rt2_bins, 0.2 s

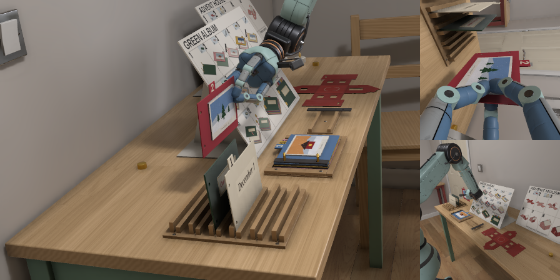R 498 378 160, 20 94 -26, 60 10 79, 0, tips 0 -6 146, 7 2 146, -9 7 147. Base. Camera 107 1459 503, 36 -86 -35, -93 -35 -11

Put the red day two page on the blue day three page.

0 118 100 128 126 145 126 219 128 128 128 128 128 128 128 128 128 128 128 128
